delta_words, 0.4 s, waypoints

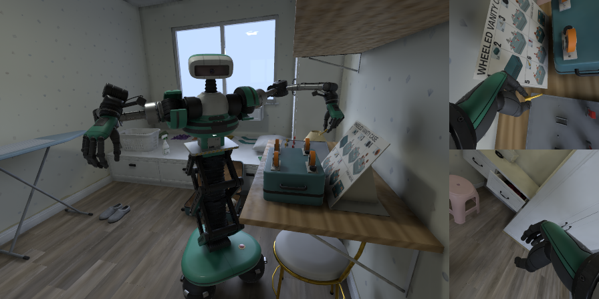R -362 219 622, 1 100 0, -19 0 -98, 42, tips 15 18 125, 21 75 125, 4 76 125, -12 76 122, -28 78 109. L 538 269 1129, -14 95 28, -27 -31 91, 2, tips 16 -35 124, 16 -58 126, 7 -45 63, -10 -43 56, -22 -42 51. Base. Camera 1336, -1 30 95, 100 4 0

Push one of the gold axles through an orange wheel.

R right 0 open 1t500500499i500500500m500500500r500500500l500500500 L left 25 down 11 near 51 tipnear 8 cw 10 tipleft 13 close 2t501486495i503515494m500500500r500500500l500500500 B500500500
